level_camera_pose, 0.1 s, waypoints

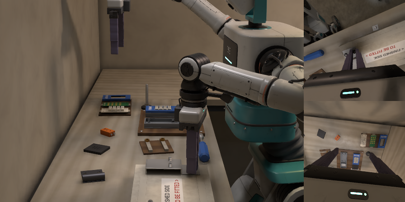R -118 292 1649, 0 100 0, 7 0 100, 128. L 101 507 1129, 0 100 0, -25 0 -97, 12. Base. Camera 560, 0 28 96, 100 0 0
R471573662500600500507500600128 L525627532500600500475500403012 B500500500

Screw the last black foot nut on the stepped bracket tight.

L525627532500600500495500400021
